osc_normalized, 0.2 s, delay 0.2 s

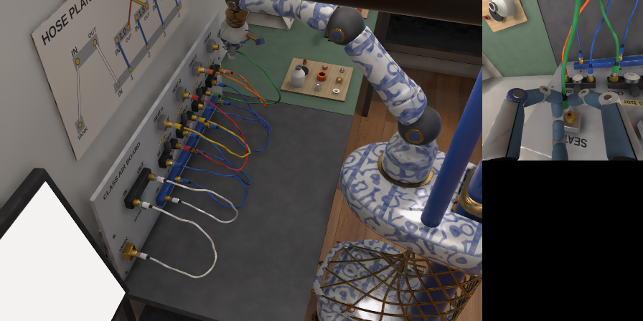R 695 -65 1095, 26 -25 -93, 48 87 -10, 6, tips 0 -9 131, 6 13 133, -10 -4 130. Base. Camera -54 1099 2029, 36 -59 -72, -86 -52 -1

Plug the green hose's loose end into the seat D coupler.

[0.031, 0.019, 0.004, -0.020, 0.086, 0.068, 1.00, 0.000, 0.000, 0.000, 0.000, 0.000, 0.000, 0.000, 0.000, 0.000, 0.000, 0.000, 0.000]
